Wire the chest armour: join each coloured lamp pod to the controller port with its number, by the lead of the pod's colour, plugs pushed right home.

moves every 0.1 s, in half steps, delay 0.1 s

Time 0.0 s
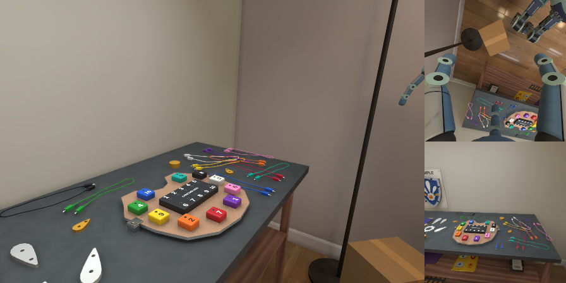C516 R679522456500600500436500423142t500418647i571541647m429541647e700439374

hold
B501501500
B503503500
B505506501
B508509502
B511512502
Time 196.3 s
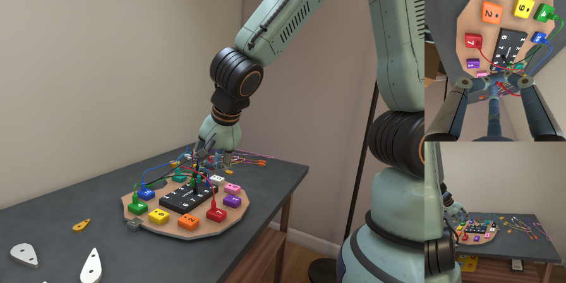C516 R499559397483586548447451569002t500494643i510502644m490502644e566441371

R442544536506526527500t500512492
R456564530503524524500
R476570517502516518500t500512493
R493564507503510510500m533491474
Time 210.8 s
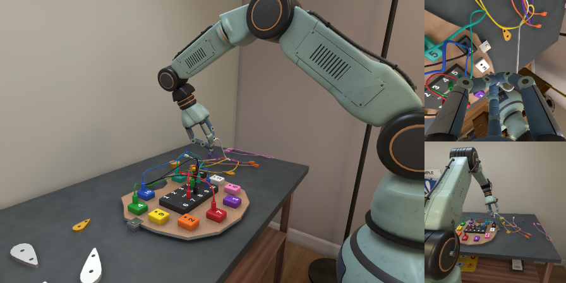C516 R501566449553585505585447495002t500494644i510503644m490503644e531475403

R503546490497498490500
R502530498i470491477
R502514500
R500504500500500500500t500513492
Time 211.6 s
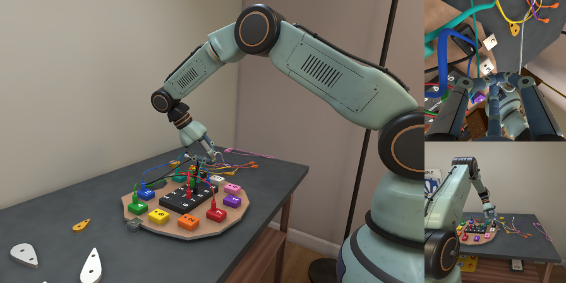C516 R502575447558581505581442497002t500494644i510503644m489503644e528480404

hold
R496520503497500490500i469491477
R493540505492500483500m531491477
R496538503494500487500t500518488i473487480m527487480
R506524497
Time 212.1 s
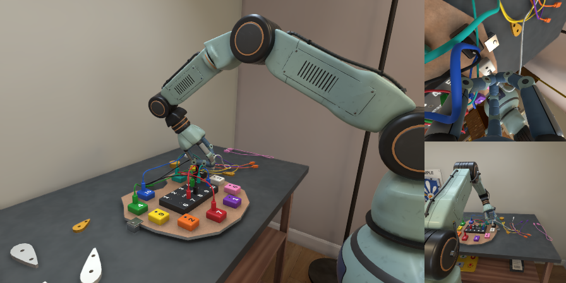C516 R501579448563577502577437499002t500494644i510503644m489503644e525487406

R509514495
R507514495
R502514498m527488480
R496512499
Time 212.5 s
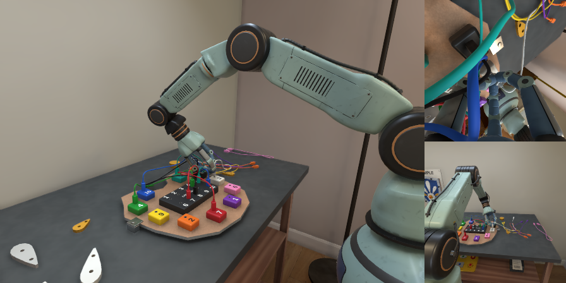C516 R503583447565576502576435500002t500495644i510503644m489502644e524489406

R498512500
R502512500t500516489i474488481m527488481
hold
R504508501m526488481
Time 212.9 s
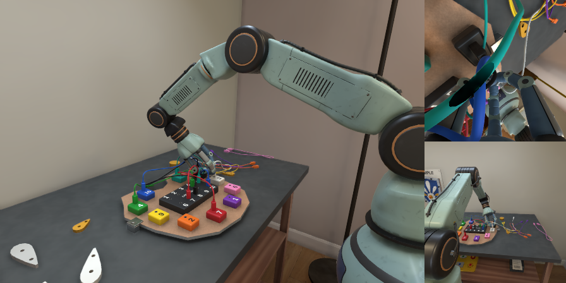C516 R502584447565576502576435500001t500495643i510503644m489503644e523490406

hold
Rt500515490
hold
hold
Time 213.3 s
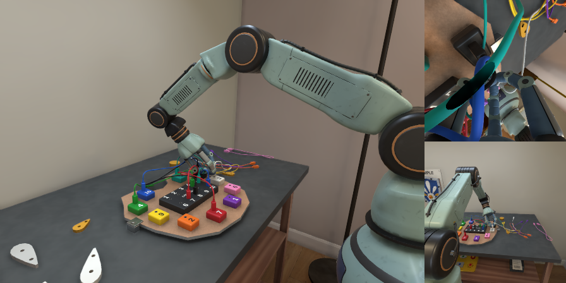C516 R502584447565576502576435500001t500495643i510503644m489503644e523490406

R500514502
R500520502
R500522500
R500518500i475488482m526488482
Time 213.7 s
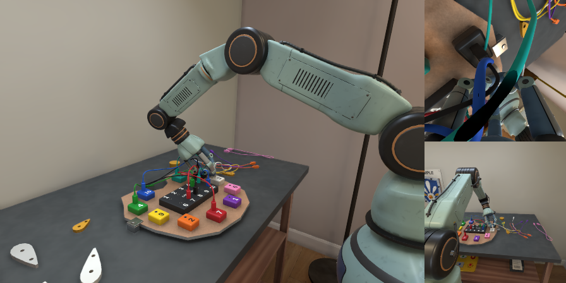C516 R502585447565576502576435499001t500496643i510504644m489504644e523491406

R500520502
hold
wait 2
Rt500511492
hold
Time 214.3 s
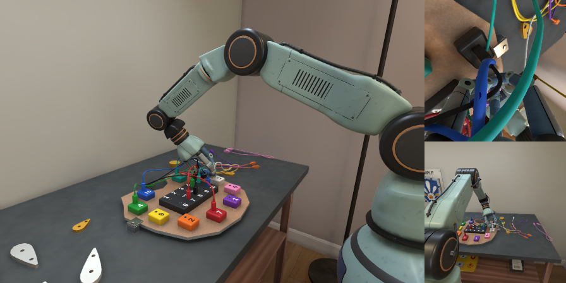C516 R502586447565576502576435499001t500498642i510506645m489506645e523491406

hold
R502508502t500509493i478487484m523487484
R502500502t500499499i488493493m512493493
Rt500488503i501502500m499501500
R500502500t500485504i506505502m495505502
R500500500t500485504i507506502m495506502
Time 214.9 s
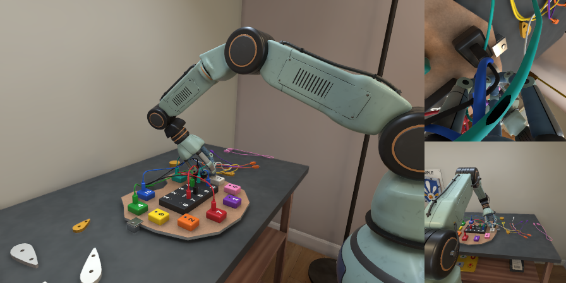C516 R502585447565576502576435500008t500491644i512506645m487506645e523491406

R500492500t500489503i506505502m495505502
R492474501t500489503i502502501m498502501
R482458500t500491503
R484462500t500498501i499499500m500499500
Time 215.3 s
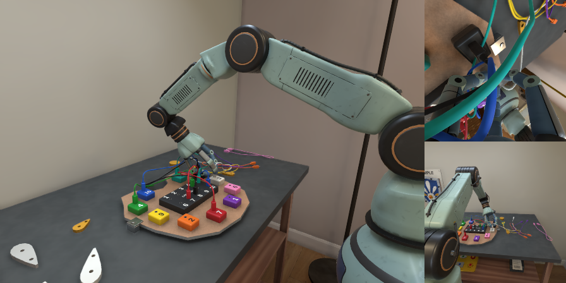C516 R502583447565576502576435500025t500479647i517511647m483510647e524489406

R492478501t500503500
R496490501t500505499
hold
Rt500502499m501500500
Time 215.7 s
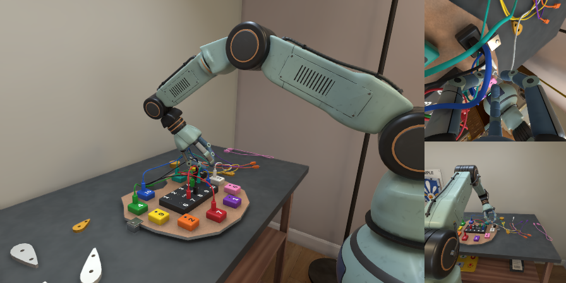C516 R499577447565576502576435499024t500479647i517510647m483510647e524488405

hold
hold
hold
R490476499503498506500
R478450499504498512500
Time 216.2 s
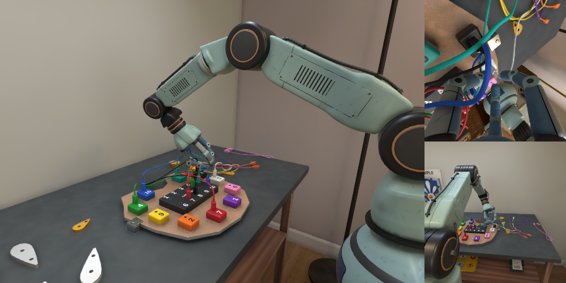C516 R499576447565576502576435499022t500481647i516510647m484510647e524487404

R468436500503498520500
R464436503502500528500
R469446508498502533500
R480456515495506535500
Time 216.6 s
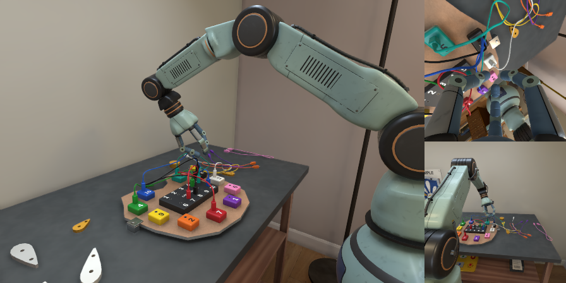C516 R493565447553584505585447499022t500481647i516510647m484510647e528479402

R489468524493510535500
R494474533493510537500
R501480538493512535500
R507488539493516535500
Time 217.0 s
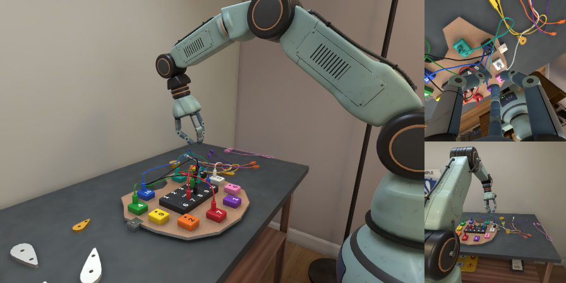C516 R489557453526596497596474495022t500481647i516510647m484510647e539469404

R510496541495518535500
R512500543497518535500
R512502541496518533500
R512504541498520533500
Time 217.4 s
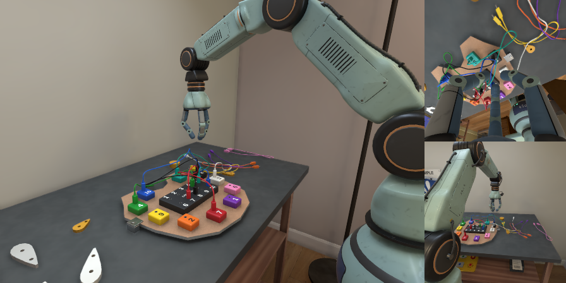C516 R490556460504600492599495484022t500481647i516510647m484510647e545465407

R511508539500522530500
R509510539500522530500
R509512539502524530500
R509514539504524528500
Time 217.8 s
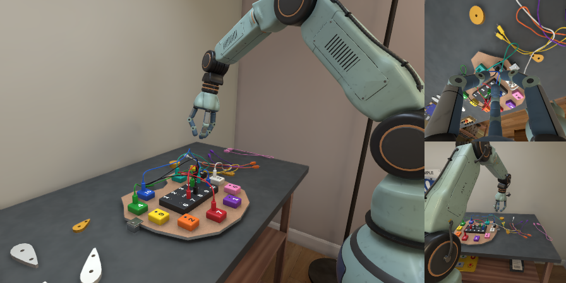C516 R491558470476597493592520467022t500481647i516510647m484510647e553462410

R511514537506526527500
R509514537507528525500
R509516539509530523500
R509518539511530521500
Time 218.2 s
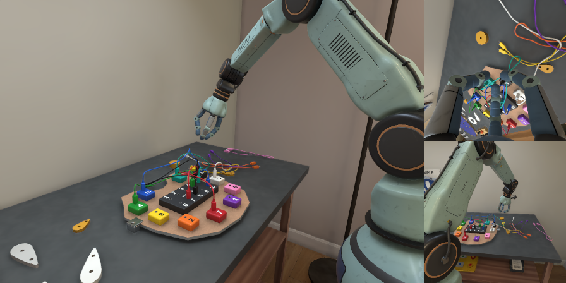C516 R493561478459591502580537452022t500481647i516510647m484510647e557460411

R509520539512532516500
R507520539512532515500
R508520541514534512500
R508522541515534508500
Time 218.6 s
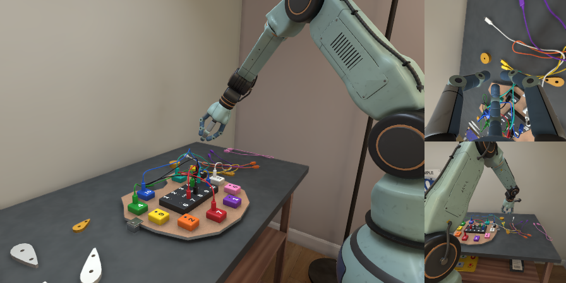C516 R495565487450584520561551439022t500481647i516510647m484510647e558460412

R508522541515534506500
R508524543514536502500
R506526546514536500500
R504528546514536498500
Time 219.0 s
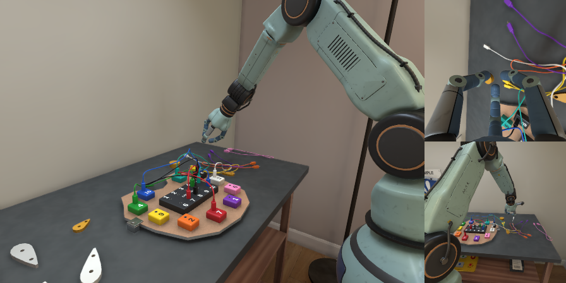C516 R497570498456578544540561431022t500481647i516510647m484510647e555464414

R504530548513536494500
R505534550511536492500
R503538552509536493500
R501542554507536491500
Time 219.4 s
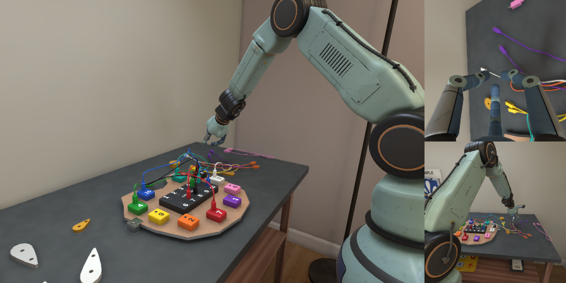C516 R499576507471575559525565429022t500481647i516510647m484510647e550469417

R500542546503530492500
R499540536501524494500
R497532525
R496524515502504500500
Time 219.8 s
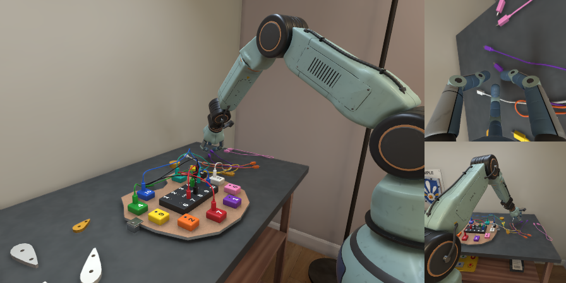C516 R500585517490575565513566426022t500481647i516510647m484510647e544481422

R499512508
hold
hold
hold
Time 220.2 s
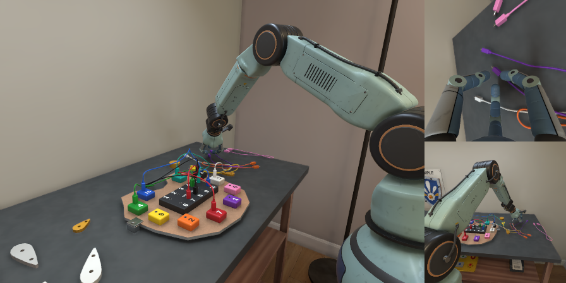C516 R500589519491575566512566426022t500481647i516510647m484510647e543484424

hold
R498510518500494500500
R497520535500490498500
R498526529500492498500
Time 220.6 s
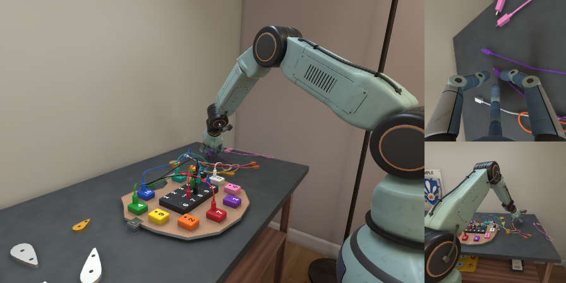C516 R500590522490575566514566427022t500481647i516510647m484510647e543486425

R498524512
R499518504
R498508502
hold
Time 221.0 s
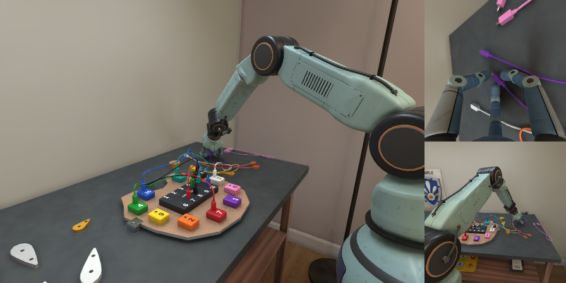C516 R499594525489575565516566427022t500481647i516510647m484509647e542491428

hold
hold
R500504500t500505500i495497500m505497500
R500506500
R500508500t500505500i495498500m505498500
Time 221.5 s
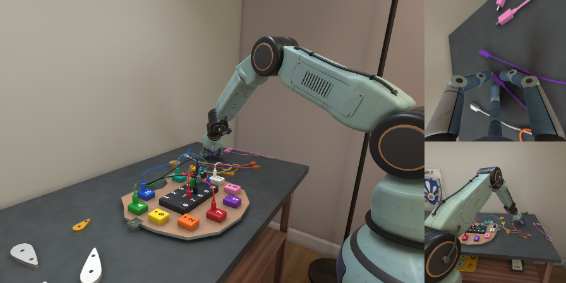C516 R499595525489575565516566427016t500484647i514508647m486507647e542491428

R500510500t500505500i495498500m504498500
R500512500t500503499i495499498m505499498
R500512502t500510494i485494491m515494491
Rt500511493i482494489m518493489
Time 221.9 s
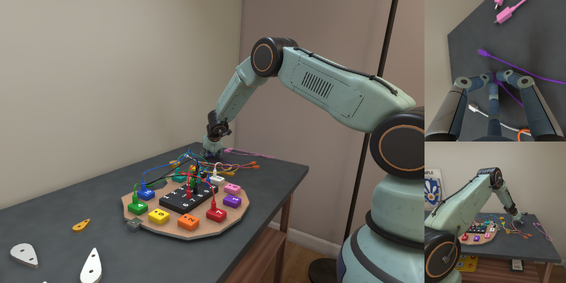C516 R499596524489575566516566427007t500489646i512503646m489502646e542492428

R500504502t500514492i479493487m521493487
R500494500498500500500t500519488i473489480m527489480
R500478500t500520487i470488477m530488477
R500456502t500517488
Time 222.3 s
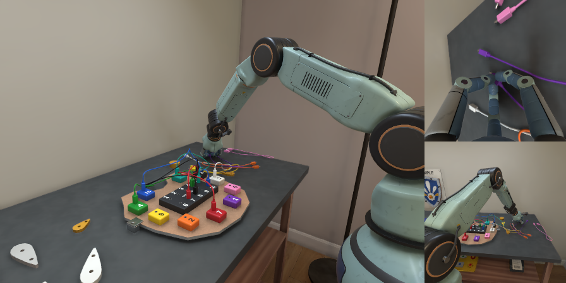C516 R499595525488575565516566427003t500493644i511502645m490502645e542492428

R500444500t500516489
R500450500
R502466500i470488477m530488477
R502482500i470488476m530488476
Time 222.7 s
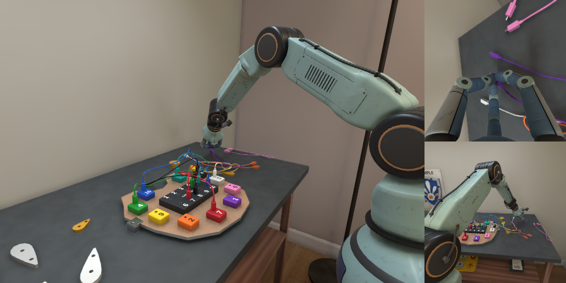C516 R499585525488575565516566427002t500493643i511502645m490502645e544486426

R500494500
hold
Ri469488476m531488476
R499498496
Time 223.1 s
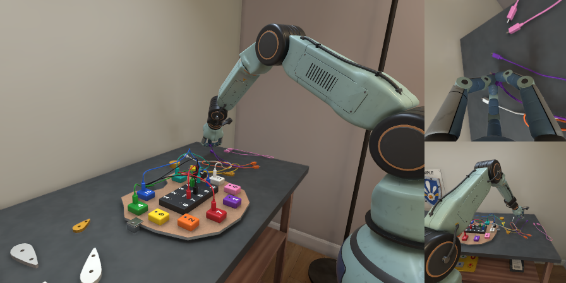C516 R499583525489575565516566426002t500493643i511502645m490501645e544484425

R503488475497494494500m531488475
R506474453494488489500
R509462430489482481500m531489475
R509460420487478478500i468489475
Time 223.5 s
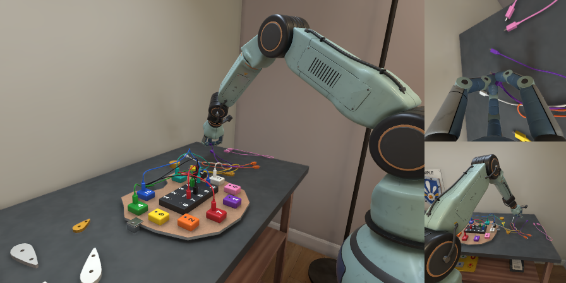C516 R500580518489578562524563426002t500493643i511502645m490501645e545480422

R509460418485476476500m532489475
R508462424484476474500
R508464428484474474500
R507466430484474474500
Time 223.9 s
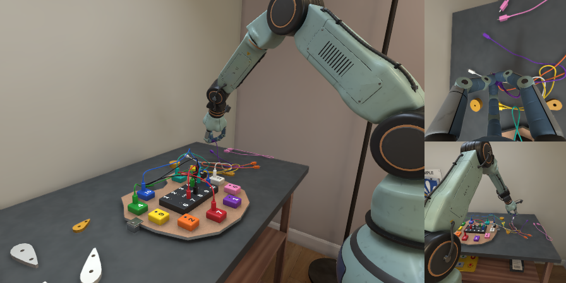C516 R502571500494585552548548426002t500493643i511502645m490502644e548467413

R507468432484476474500
R506470437484476474500t500515490
R506470439484476474500
R506470441485476476500
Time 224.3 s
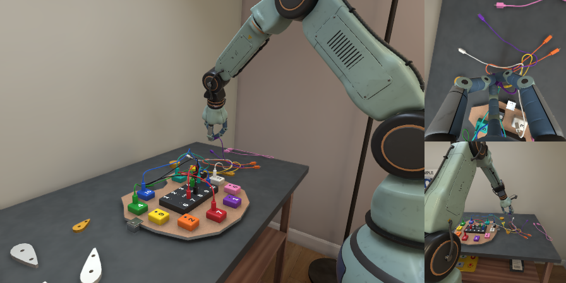C516 R504564486502591542568529433002t500493643i511502645m490502644e551460405

R506472439485474476500i467489474
R508476438484476474500m533490474
R506480439484476474500
R506482439484476474500t500515491
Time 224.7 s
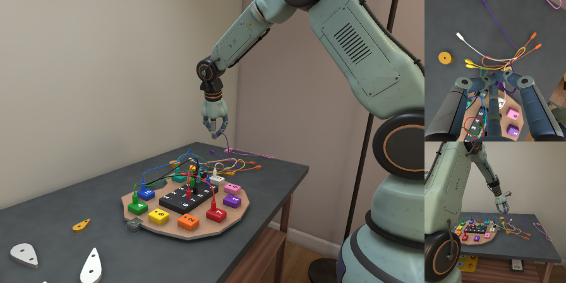C516 R506558471513594532585506447002t500493643i511502645m490502644e552456398

R506484439484476474500
R506488437485476476500t500514491
R506492437485476476500i468490475m532490475
R506494437484476474500i468491476m532490476
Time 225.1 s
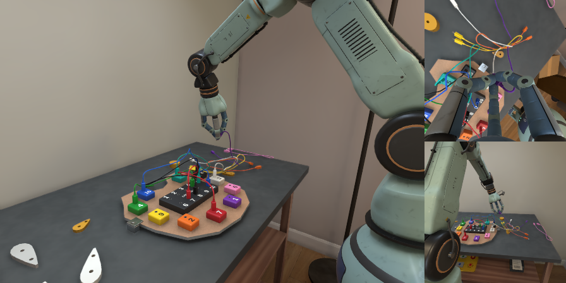C516 R508555458524594525592487462002t500493643i511502645m490502645e551454395

R505498435484476474500t500513491m531490476
R507502432485476476500t500513492
R507506430485476476500t500512492
R507508430487476476500m532490475
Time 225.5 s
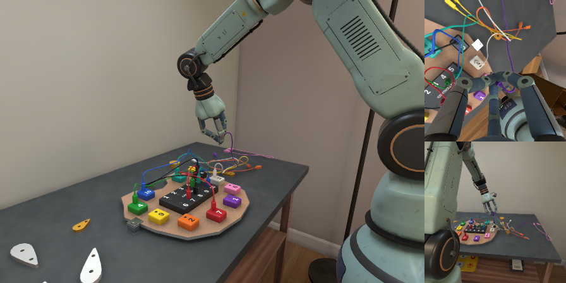C516 R510555442538590520592464484002t500493643i511502645m490502645e549454390

R506512428486476474500
R508516426484476474500
R508524424485476476500i467491475
R508532422485476476500
